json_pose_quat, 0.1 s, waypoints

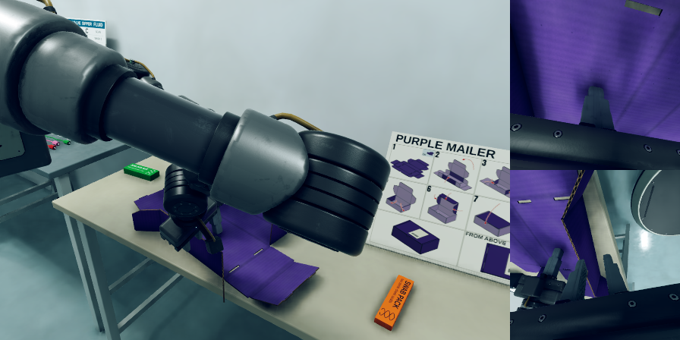R 346 -187 98, 25 40 -88, -94 -12 -32, 26. L 476 -102 17, 2 -25 -97, 100 6 0, 0. Base. Camera 39 -705 567, 61 65 -45, 73 -68 2
{"right": {"position": [0.346, -0.187, 0.098], "rotation": [0.243, -0.748, 0.616, 0.031], "gripper": 0.026}, "left": {"position": [0.476, -0.102, 0.017], "rotation": [0.092, 0.680, 0.723, -0.083], "gripper": 0.000}, "base": [0.000, 0.000, 0.000]}

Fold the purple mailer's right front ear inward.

{"right": {"position": [0.329, -0.218, 0.087], "rotation": [0.211, -0.790, 0.575, 0.029], "gripper": 0.000}, "left": {"position": [0.476, -0.101, 0.008], "rotation": [0.088, 0.682, 0.722, -0.081]}, "base": [0.000, 0.000, 0.001]}
